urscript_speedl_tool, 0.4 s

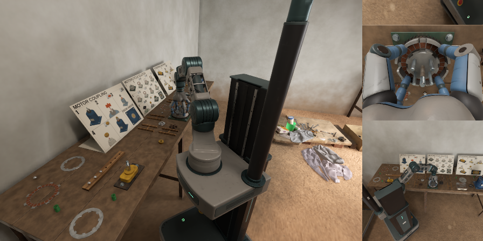R -10 572 1184, 0 100 0, -90 0 -44, 100, tips 0 -60 157, 60 0 157, 0 60 158, -59 0 158. Base. Camera 617, 0 49 87, 100 1 0

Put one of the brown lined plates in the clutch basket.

speedl(in_tool([-0.001, 0.000, -0.002, 0.00, 0.00, 0.00]), a=5)
rq_move(74)
set_thumb([0.000, -0.011, 0.000])
set_index([0.011, 0.000, 0.000])
set_middle([0.000, 0.009, 0.000])
set_ring([-0.011, 0.000, 0.000])
set_base([0.000, 0.000, 0.000])
